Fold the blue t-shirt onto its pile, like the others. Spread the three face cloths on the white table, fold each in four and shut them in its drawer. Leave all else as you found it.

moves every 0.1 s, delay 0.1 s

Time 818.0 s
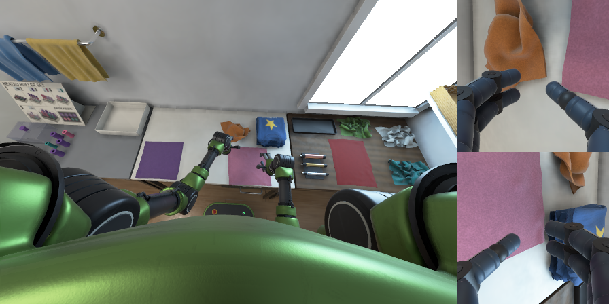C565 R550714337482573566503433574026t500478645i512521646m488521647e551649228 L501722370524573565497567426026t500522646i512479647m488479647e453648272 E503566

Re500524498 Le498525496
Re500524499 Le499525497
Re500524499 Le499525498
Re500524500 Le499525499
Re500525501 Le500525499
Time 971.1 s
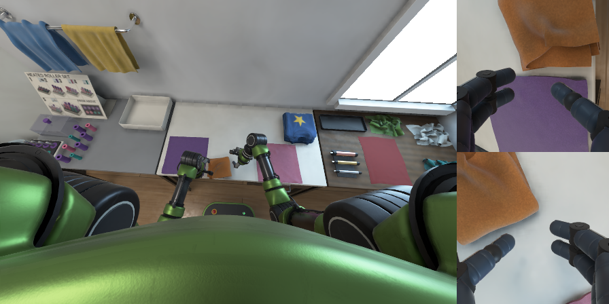C565 R509711339466589530522476595036t500472645i512526646m488526646e552652255 L465709327519586548474551418037t500528645i512474647m488473647e438649231 E503566

R521495518497509492500 L509497532491481497500
R522495518497509492500 L510497533491481497500
R522495520498509492500 L510497535492481497500
R523496520498510492500 L511497536492481498500
R524497521498510492500 L511497538492481498500
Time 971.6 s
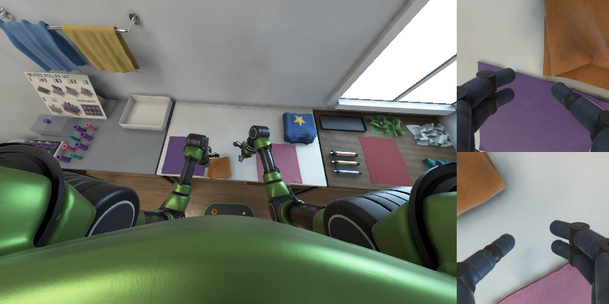C565 R519709347482594530533477591036t500472645i512526646m488526646e551651261 L468708341509591540503540408037t500528645i512474647m488473647e443652251 E503566

R524497522498509492500 L512497538492482497500
R522498521498508493500 L511498535493483497500
R519498518498507494500 L510498531494486498500
R515498513498505495500 L507499523496489499500
R511498509499504496500 L505498517497493499500
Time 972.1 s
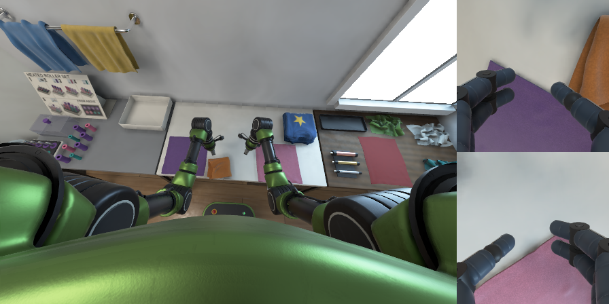C565 R530708357497596528543475587036t500472645i512526646m488526646e550649270 L473708358502595530530528409037t500528645i512474647m488473647e448650272 E503566

R506499505 L503499508498496499500
L501499503
hold
hold
hold
